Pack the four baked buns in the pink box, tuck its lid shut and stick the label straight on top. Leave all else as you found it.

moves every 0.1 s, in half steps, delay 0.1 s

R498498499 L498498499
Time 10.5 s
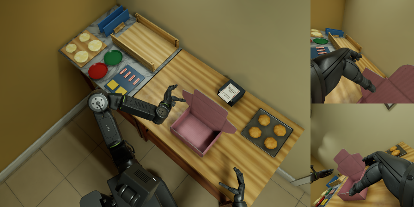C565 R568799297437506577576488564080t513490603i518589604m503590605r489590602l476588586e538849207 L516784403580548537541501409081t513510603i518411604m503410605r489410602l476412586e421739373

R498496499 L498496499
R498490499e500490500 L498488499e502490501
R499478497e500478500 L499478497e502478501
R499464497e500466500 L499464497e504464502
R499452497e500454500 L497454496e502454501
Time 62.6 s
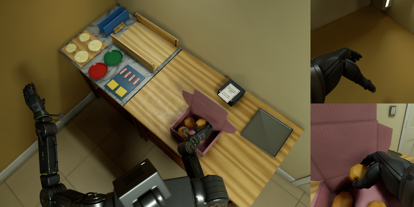C565 R545816369502564577598483511051t513508604i518571605m503573605r489567602l477568592e543809262 L344745390464541584521591465081t513510603i518411604m503410605r489410602l476412586e371775275

R505520498492500503500
R509542500482502505500
R515570501471504508500
R517586502464506509500e492504530
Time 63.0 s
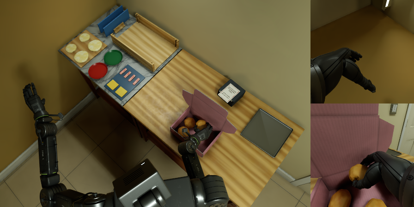C565 R545820369502568573598485512051t513508604i518571605m503573605r489567602l477568592e543810263 L343745390464541584521591465081t513510603i518411604m503410605r489410602l476412586e371775275

R517590502464506509500e493504532
R515584501470506508500e495502529
R513568500477506507500e496502522
R512554499485504504500
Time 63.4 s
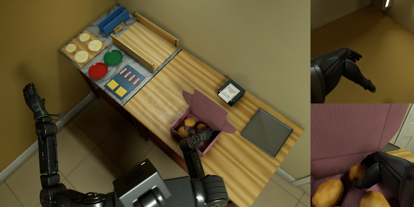C565 R548835370501580560599491511051t513508604i518571605m503573605r489567602l477568592e541810267 L344745390464541584521591465081t513510603i518411604m503410605r489410602l476412586e371775275

R507534499t500497501i500503500m500502500r500504501l499504500
R504518500t500491501i500509500m500507500r500511501l499511498
R503508499497500501500t500488500i500510500m500511500r500514500l500513497
Rt500490500i500509500
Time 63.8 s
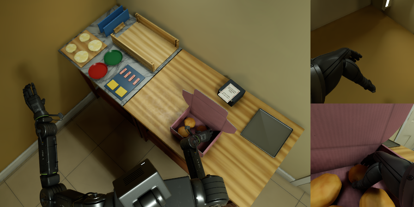C565 R548840369501583555599493510066t513500605i518579606m503579606r490575603l476578590e541810269 L343745390464541584522591465081t513510603i518411604m503410605r489410602l476412586e371775275

Rr499511499
Rr499511499
Rr499510499l500501500
Rr499506499l500501500
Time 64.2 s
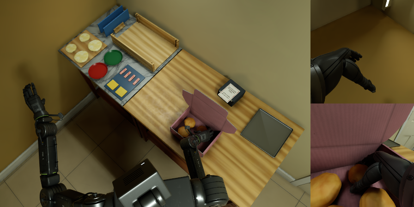C565 R548841370501584555599493510077t513495605i518584606m503584605r490586602l477582589e541810269 L344745390464541584521591465081t513510603i518411604m503410605r489410602l476412586e371775275

R501486498504500500500r499502499l500502499
R497464496509500500500
R493436497517498497500r500496501
R489412495527496495500r500495501
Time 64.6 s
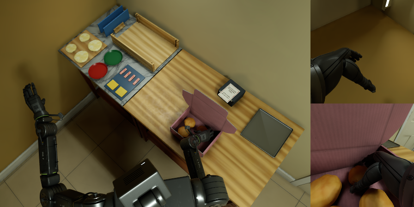C565 R548838369501582557599492509077t513494605i518584606m503584605r489590601l477582589e541810268 L344745390464541584521591465081t513510603i518411604m503410605r489410602l476412586e371775275

R487396496532492489500e511496477
R483388494533490483500e516496481
R479390497526488475500t500505500i500495500m500495500r500495500l500495502e513498491
R478402496514486467500t500510500i500490500m500489500r500490500e490500497
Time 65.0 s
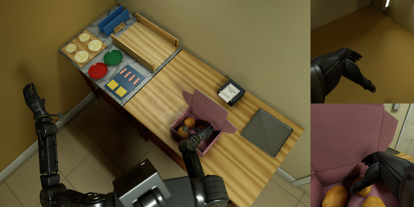C565 R546821369503572570598484512076t513495605i518584606m503584605r489585602l477582589e542810265 L344745390464541584521591465081t513510603i518411604m503410605r489410602l476412586e371775275

R477418498501486461500t500511500i500490500m500488500r500488500l499495502e476502504
R477430498491488458500t500505500i500499500m501500500r500494500l499498501e469502509
R479440498485488457500t500504500i500499500m500499500r500495500l499498500e463502513
R480448499483490458500t500500499m500497500r500498500e464502514
